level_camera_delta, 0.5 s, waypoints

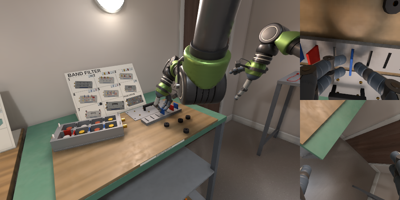R 404 218 673, -20 74 65, 20 -62 76, 126, tips 0 -75 146, 12 74 147, -12 74 147. L 47 342 701, -7 98 20, -83 6 -56, 13, tips 0 15 145, 12 -15 146, -12 -14 147. Base. Camera 404, -2 38 92, 100 6 0

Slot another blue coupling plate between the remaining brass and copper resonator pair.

R500500500500500500500i500500500m500500500 L500500500500500500487t500493500i500507500m500509500
